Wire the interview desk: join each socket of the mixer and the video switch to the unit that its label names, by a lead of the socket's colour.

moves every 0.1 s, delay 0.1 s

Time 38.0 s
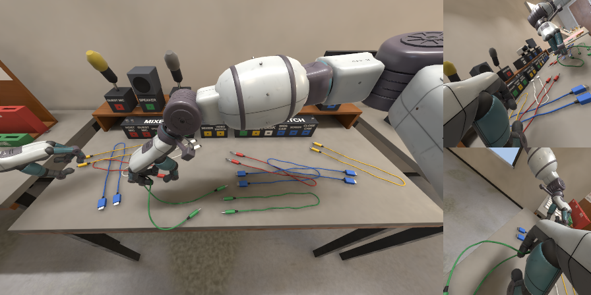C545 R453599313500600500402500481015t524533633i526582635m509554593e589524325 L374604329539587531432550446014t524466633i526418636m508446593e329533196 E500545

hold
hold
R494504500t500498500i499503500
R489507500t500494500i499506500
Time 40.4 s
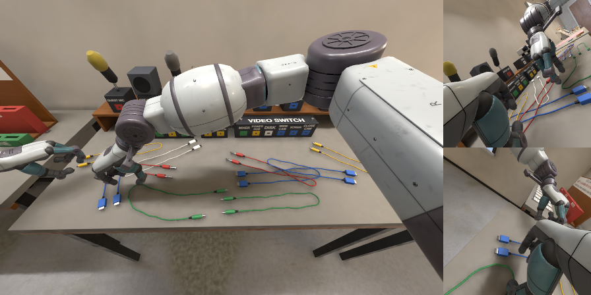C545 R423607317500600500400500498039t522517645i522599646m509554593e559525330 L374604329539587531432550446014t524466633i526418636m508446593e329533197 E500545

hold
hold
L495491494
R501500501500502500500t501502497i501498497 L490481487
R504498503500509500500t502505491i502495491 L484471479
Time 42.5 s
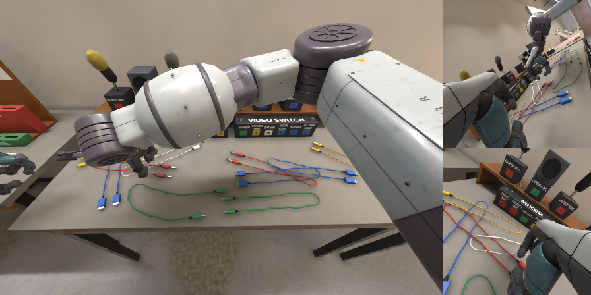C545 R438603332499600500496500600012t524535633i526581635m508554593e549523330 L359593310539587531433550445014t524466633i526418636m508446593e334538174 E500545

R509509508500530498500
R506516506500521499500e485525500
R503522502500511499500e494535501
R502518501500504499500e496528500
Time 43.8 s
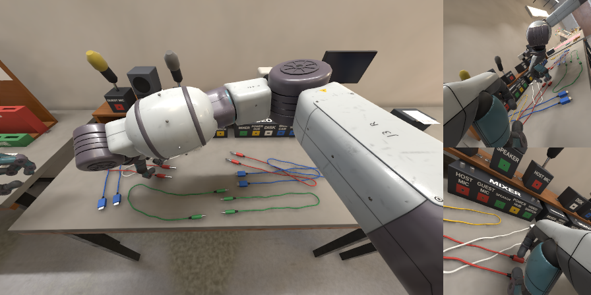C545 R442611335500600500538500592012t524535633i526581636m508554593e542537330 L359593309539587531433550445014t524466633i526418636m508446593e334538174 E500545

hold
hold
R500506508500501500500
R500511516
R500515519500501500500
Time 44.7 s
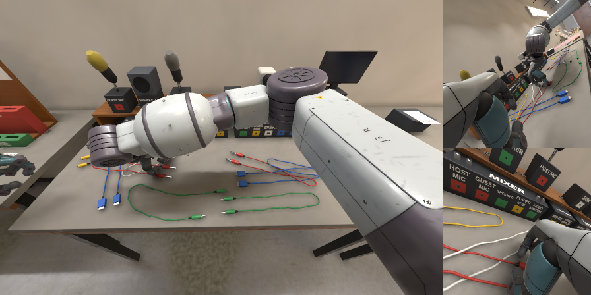C545 R442618342500600500540500592012t524535633i526581636m508554593e542541330 L358593309539587531433550445014t524466633i526418636m508446593e334538173 E500545

hold
hold
Ri499501501
Rt499500501
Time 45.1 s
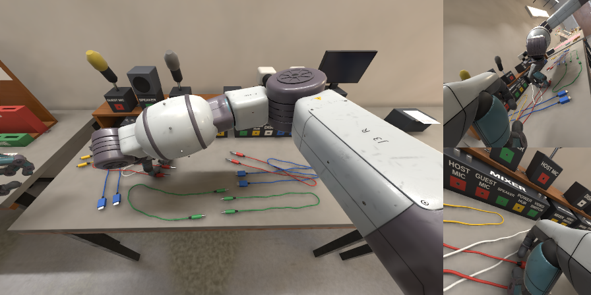C545 R442619342500600500540500592011t524536633i526580635m508554593e542541330 L358593309539587532433550445014t524466633i526418636m508446593e334538173 E500545

hold
hold
R500502499t500503500i500497501
Rt500505500i500496501
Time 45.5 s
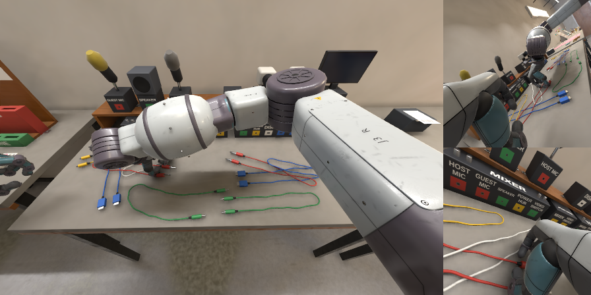C545 R442619342500600500540500592011t524536634i526580635m508554593e542541330 L358593309539587532433550445014t524466633i526418636m508446593e334538173 E500545

hold
Ri501495501
Rt500502500i501495501
Rt500502499
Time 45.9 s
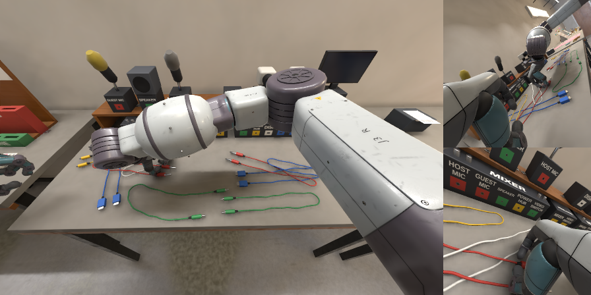C545 R442619342500600500540500592005t524540634i526576635m508554593e542541330 L358593309539587531433550445014t524466633i526418636m508446593e334538173 E500545

Rt500503499i500495500
Rt500504500i500495500
Ri500495500
Rt500499500i501496500
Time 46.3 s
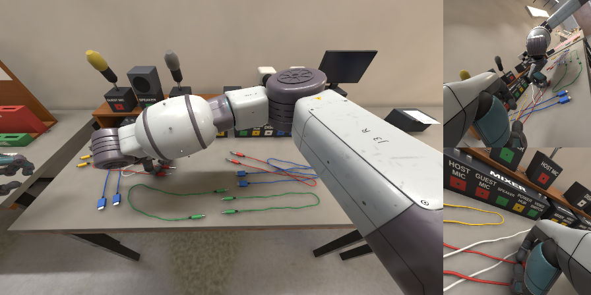C545 R442619342500600500540500592000t524543633i527570635m508554593e542541330 L358593309539587531433550445014t524466633i526418636m508446593e334538173 E500545

Rt500502499i500498499m500500499
Rt501506497i501495498m500500496
Rt501509496i501493496
Rm500500496
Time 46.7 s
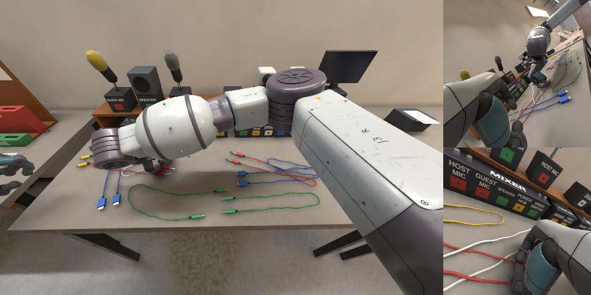C545 R442620342500600500540500592000t524544633i528567634m509554591e542541330 L358593309539587531433550445014t524466633i526418636m508446593e334538173 E500545

Rt500508497i501494497m500500496
Rm500500496
Rm500500496
Rm500500496
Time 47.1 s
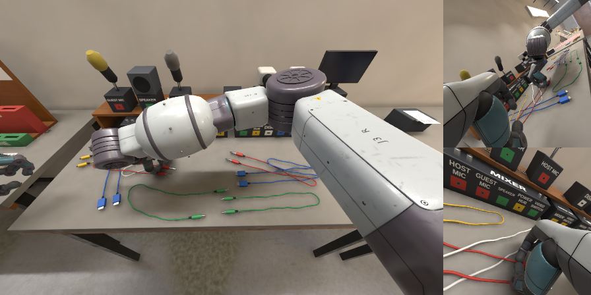C545 R442620342500600500540500592000t524546632i528566634m509555586e542541330 L358593309539587531433550445014t524466633i526418636m508446593e334538173 E500545

hold
R500500500i501493497m500500496
R500492500
R500484501500499500500
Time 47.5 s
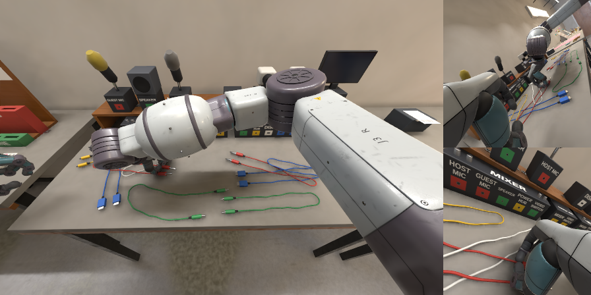C545 R442620342500600500540500592000t524546632i528566634m509555582e542541330 L358593309539587531433550445014t524466633i526418636m508446593e334538173 E500545

R499480503500494500500t501508497m500501498
R498484505500488500500e510484501
R497491507500484500500e512486501
R496497508500482500500e514490501
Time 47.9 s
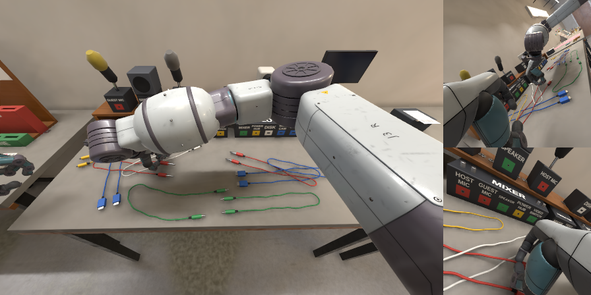C545 R442613343500600500533500594000t524546633i528566635m509555579e544537330 L358593309539587531433550445014t524466633i526418636m508446593e334538173 E500545

R495500509500481501500e516494501
R495500510500480501500e518495501
R495501510500480501500e516496500
R495500509500480501500
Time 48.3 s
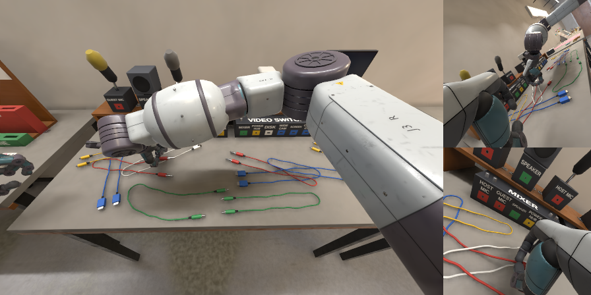C545 R440612346501600500507500600000t524546633i528566635m509556578e550533330 L358592309539587531433550445014t524466633i526418636m508446593e334538173 E500545

R495500509500481501500
R496502509500481501500
R496506508500483501500
R497510507500486501500e510503500
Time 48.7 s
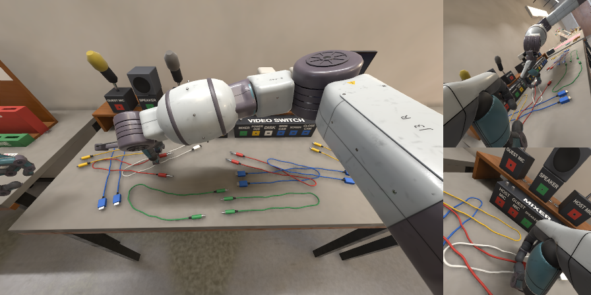C545 R438613350501600500480500598000t524546633i528566635m509556578e555533330 L358593309539587531433550445014t524466633i526418636m508446593e334538173 E500545

R498515504500492501500
R499515502
R500512500
hold
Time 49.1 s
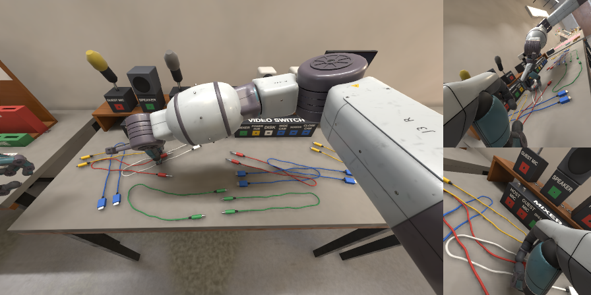C545 R437618352500600500467500595000t524546633i528566635m509556578e558535330 L358593309539587531433550445014t524466633i526418636m508446593e334538173 E500545

R500500500
hold
hold
hold
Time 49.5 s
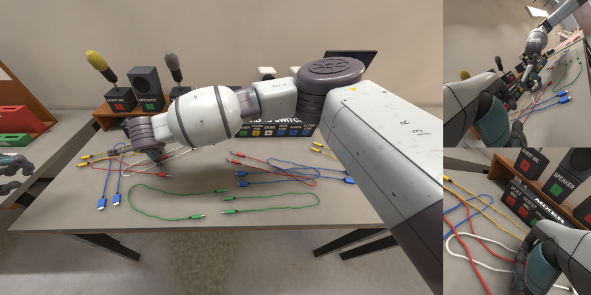C545 R437619352500600500468500595000t524546633i528566635m509556578e558536330 L358593309539587531433550445014t524466633i526418636m508446593e334538173 E500545

hold
Rt501504498i501498498m500499503
Rt500495500i499508499m500500507
Rt500489502i498514500m500499513
Rt500488503i498514501
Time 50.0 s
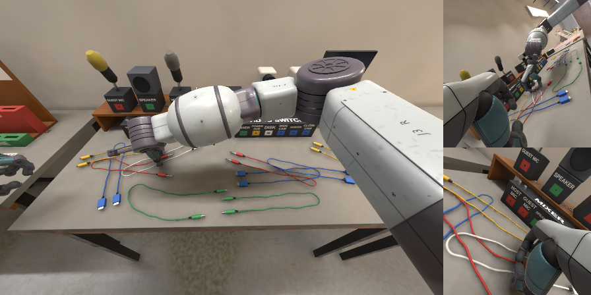C545 R437619352500600500468500595000t524544633i527570634m509555583e558536330 L358593309539587531433550445014t524466633i526418636m508446593e334538173 E500545

Rt500492500m500500507
Ri499503500
hold
R500499499
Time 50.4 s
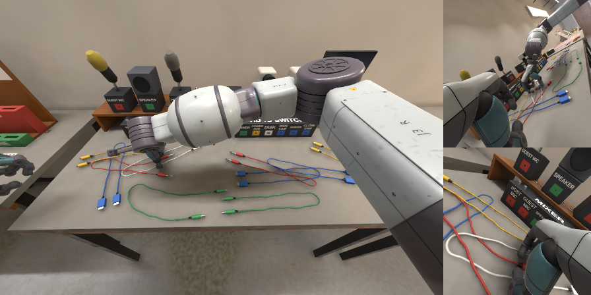C545 R437619352500600500468500595013t524535633i526582635m509555592e558536330 L358593309539587531433550445014t524466633i526418636m508446593e334538173 E500545

R500489495
R503477492500499500500t500501500e506485500
R513468495500496500500e517476498
R525467501500493499500
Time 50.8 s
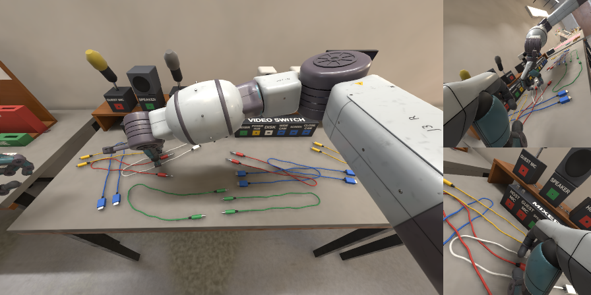C545 R438613350500600500467500594013t524535633i526582635m509555592e559533330 L358592309539587531433550445014t524466633i526418636m508446593e334538173 E500545

R538468511500490499500
R547477516499488499500e558484490
R551485521500487500500e562488487 Le500502501
R552495522500486500500e559495485
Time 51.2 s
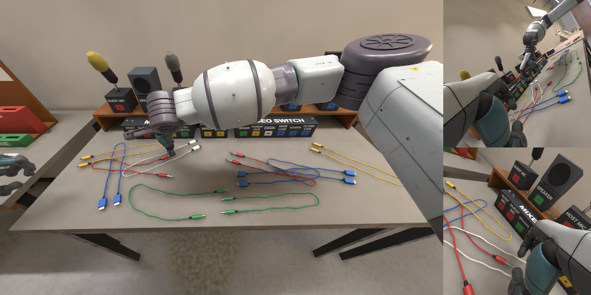C545 R453603355501600501454500589012t524535633i526582635m509555592e575526328 L358594309539587532433550445014t524466633i526418636m508446593e334539174 E500545

R551508520500486500500e555504484
R546512520500487500500e547505484
R532522513500492500500
R516526506499496500500
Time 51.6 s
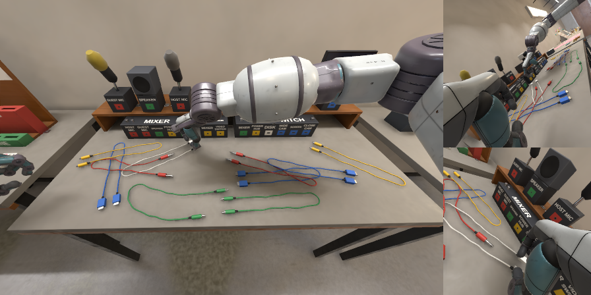C545 R472605362501600502438500579012t524535633i526582635m509555592e597524322 L358593309539587532433550445014t524466633i526418636m508446593e334538173 E500545

R504519502
R500507501
hold
hold
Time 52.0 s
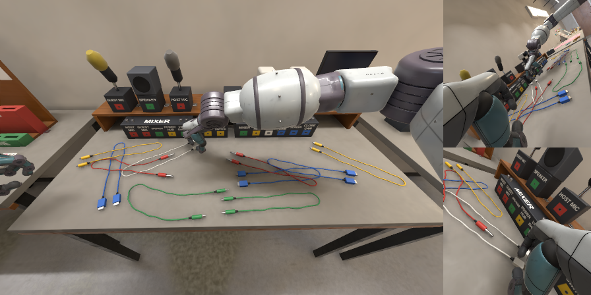C545 R475611363501600501437500577012t524535633i526582635m509555592e601529321 L358593309539587531433550445014t524466633i526418636m508446593e335538173 E500545

hold
hold
hold
R499500500
hold
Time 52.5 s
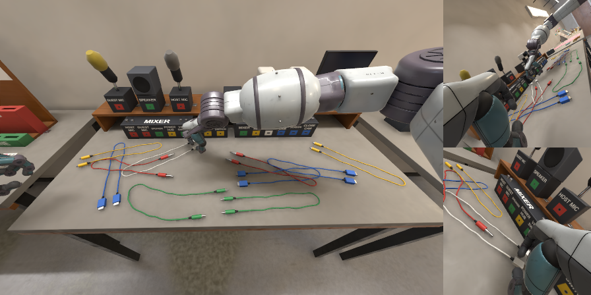C545 R475611363501600501437500577012t524535633i526582635m509555592e601529321 L358593309539587531433550445014t524466633i526418636m508446593e334538173 E500545

R499500500
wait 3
R493505504
R487510508
R485515508e483508507
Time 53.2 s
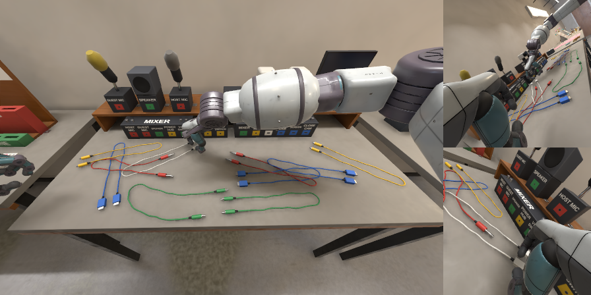C545 R474611364501600501437500578012t524535633i526582635m509555592e600530321 L358593309539587532433550445014t524466633i526418636m508446593e334538173 E500545

R489517507e488508505
R494516503
R499514501501500500500
R501508500
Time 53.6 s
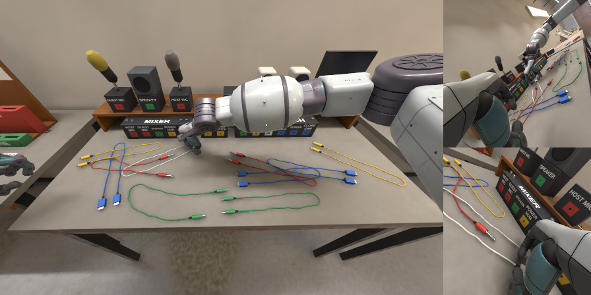C545 R469618366501600500437501577012t524535633i526582635m509555592e594533323 L358593309539587531433550445014t524466633i526418636m508446593e334538173 E500545

hold
R500502500
Rt500501500i500499500
Rt500504500i500496500
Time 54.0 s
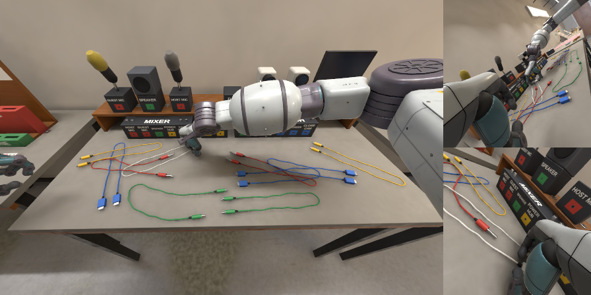C545 R469620366501600501437500577012t524535633i526581635m509555592e594535324 L358593309539587531433550445014t524466633i526418636m508446593e334538173 E500545

Ri500496501
Ri500496501
Rt500502500i500496501
Ri500496500
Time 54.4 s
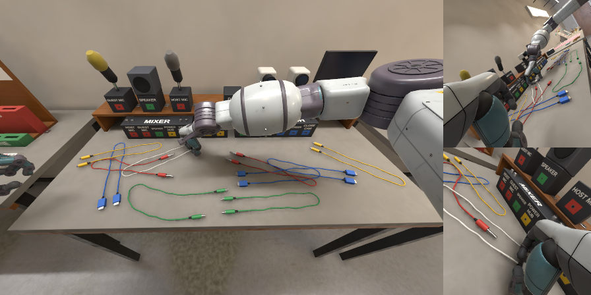C545 R469620366501600502437499577007t524539633i526578635m509555592e594535324 L358593309539587531433550445014t524466633i526418636m508446593e334538173 E500545

Rt500502500i500495500
Rt500503500i500496500
Rt500504500i500496501
Rt500504500i500496501
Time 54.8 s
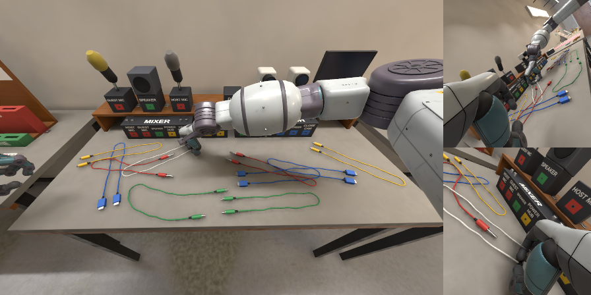C545 R469620366501600501437500577002t524541633i527573635m509555592e594535324 L358593309539587531433550445014t524466633i526418636m508446593e334538173 E500545

Rt500504500i500496501
Rt500504500i500496500
Rt500504500i500496500
Rt500499500i500500501
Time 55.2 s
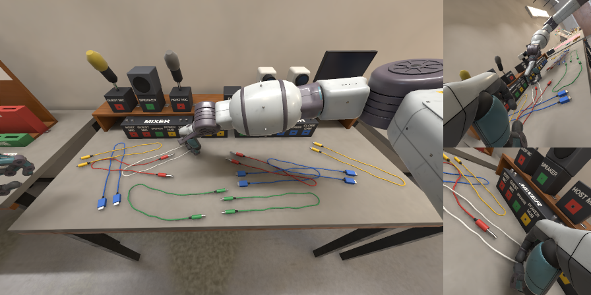C545 R469620366501600501437500577000t524545633i527568635m509555592e594535324 L358593309539587531433550445014t524466633i526418636m508446593e334538173 E500545

Rt501503498i501497499m500500499
Rt501504498m500500497
Ri500496498m500499496
Ri500497499m500500496
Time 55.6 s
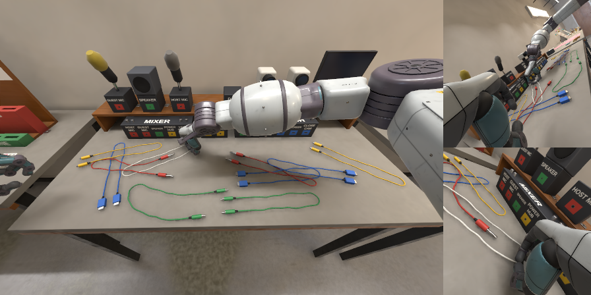C545 R469620366501600501437500577000t524546633i528567635m509555591e594535324 L358593309539587531433550445014t524466633i526418636m508446593e334538173 E500545

Rm500500497
hold
hold
R500493500
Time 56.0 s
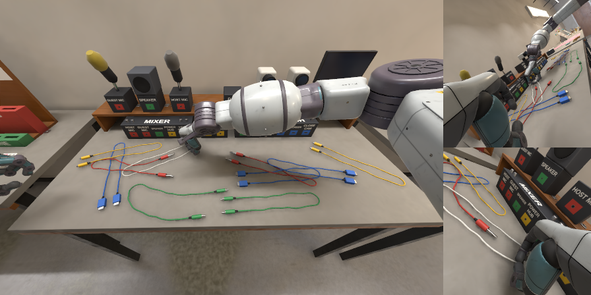C545 R469620366501600501437500577000t524546633i528567635m509555587e594535324 L358593309539587531433550445014t524466633i526418636m508446593e334538173 E500545

R501482500
R503468500e506477497
R508460500e509473495
R518454502e519469490
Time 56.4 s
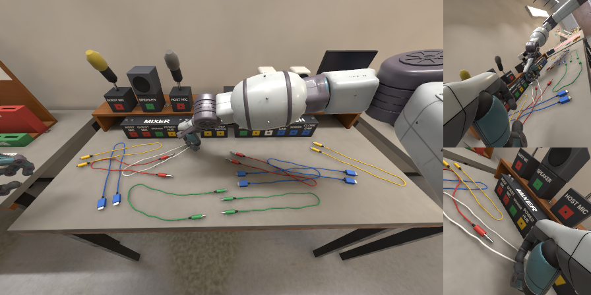C545 R470611366501600502437500577000t524546633i528567635m509555587e595531323 L358593309539587531433550445014t524466633i526418636m508446593e334538173 E500545

R529456502500500500500
R541464503501499500500
R549476503501498500500e545488476
R555490503501496500500e548495473
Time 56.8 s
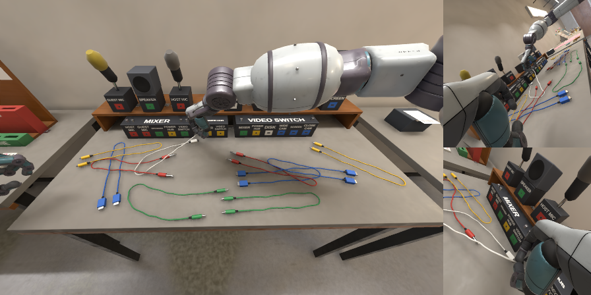C545 R482595367501600503436499577000t524546633i528567635m509555587e606520318 L358593309539587532433550445014t524466633i526418636m508446593e335538173 E500545

R557500503501495500500e548501471
R557510503501494500500e546507470
R556513503501494500500e543507469
R556514503501493500500
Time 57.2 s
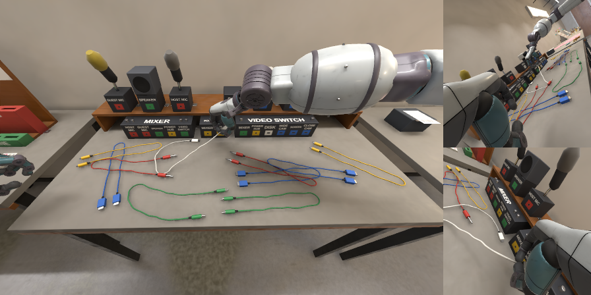C545 R505596368501600505431497572000t524546633i528567635m509555587e625520306 L358593309539587532433550445014t524466633i526418636m508446593e334538173 E500545

R555514502501492500500
R554515501501490500500e535510467
R552514501501487500500
R551513500501484500500
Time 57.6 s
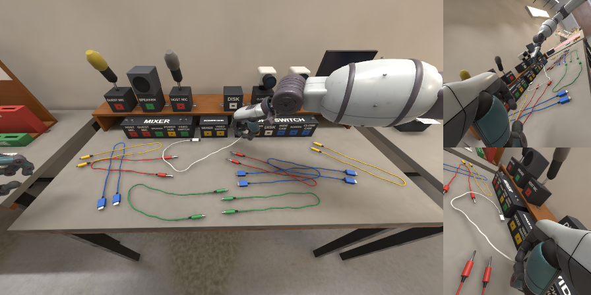C545 R527602369500600507422495563000t524546633i528567635m509555587e641525293 L358593309539587532433550445014t524466633i526418636m508446593e334538173 E500545

R549515498501481500500
R546513497501479500500
R542512497501478500500e514518482
R539512498500478500500e511516485
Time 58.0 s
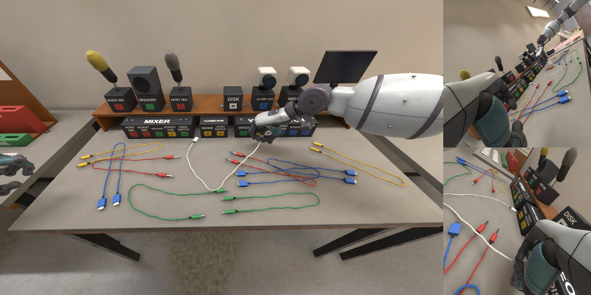C545 R546607368497600508409494540000t524546633i528567635m509555587e651531281 L358593309539587532433550445014t524466633i526418636m508446593e334538173 E500545

R535513500500479500500e505516493
R524513507500486500500e500512500
R511515512499493500500e494509509
R501507512
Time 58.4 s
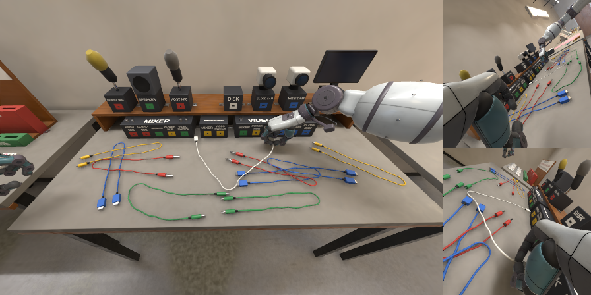C545 R558612369495600508402493518000t524546633i528567635m509555587e654537277 L358592309539587531433550445014t524466633i526418636m508446593e334538173 E500545

R500504505500499499500
hold
hold
hold
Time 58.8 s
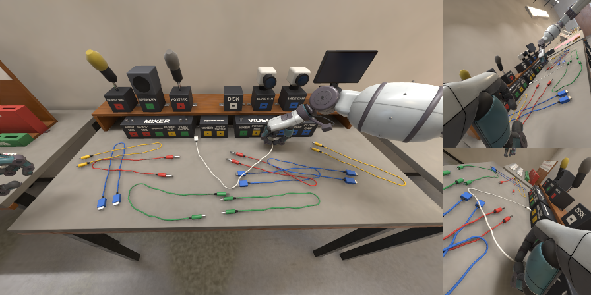C545 R558614371495600508402494516000t524546633i528567635m509555587e653538279 L358593309539587531433550445014t524466633i526418636m508446593e334538173 E500545

hold
R499500499502500499500
R499499497504500499500
R500499496506500499500
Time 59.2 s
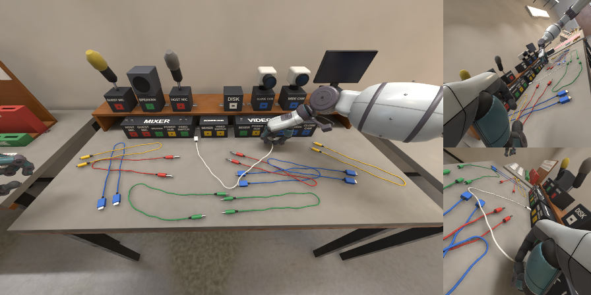C545 R558614370496599509401494516000t524546633i528567635m509555587e653538278 L358593309539587531433550445014t524466633i526418636m508446593e334538173 E500545

R500499496506500499500
R500500497506500498500
R499500497505500498500
R500500497505500498500
